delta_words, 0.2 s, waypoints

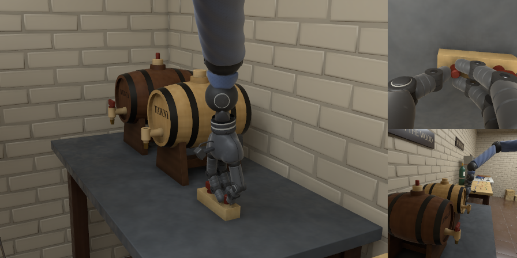R 93 463 1076, 10 99 12, -50 -5 86, 2, tips 0 -13 176, 15 13 178, -15 11 178. Camera 521, 0 26 97, 100 -1 0

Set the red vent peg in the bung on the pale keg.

R up 5 tipaway 0 close 2t500506498i500495499m500496499
